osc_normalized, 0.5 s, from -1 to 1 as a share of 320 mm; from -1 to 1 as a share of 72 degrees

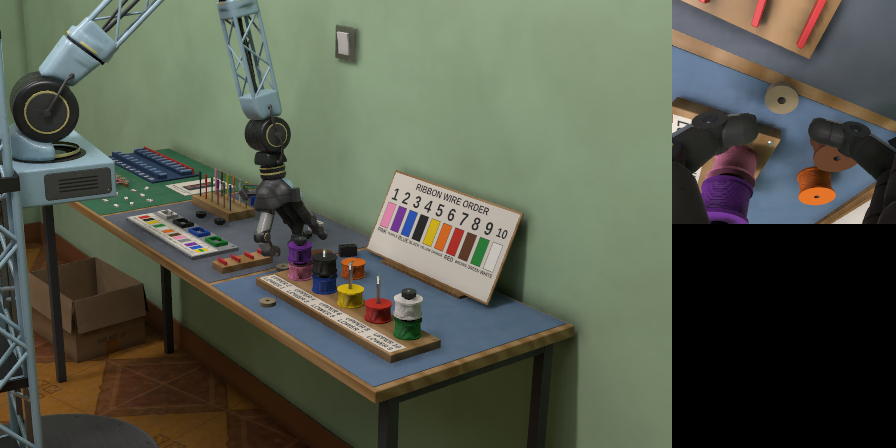R 552 -154 46, 8 -13 -99, 88 48 1, 41, tips 0 -33 158, 30 118 163, 0 31 160, -30 119 162. Base. Camera -384 -2140 821, 45 84 -31, 88 -47 1

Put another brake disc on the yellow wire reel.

[-0.002, 0.001, -0.089, 0.000, 0.000, 0.000, 0.46, 0.000, 0.000, 0.000, 0.000, 0.000, 0.000, 0.000, 0.000, 0.000, 0.000, 0.004, -0.005, 0.000, 0.000, 0.000]
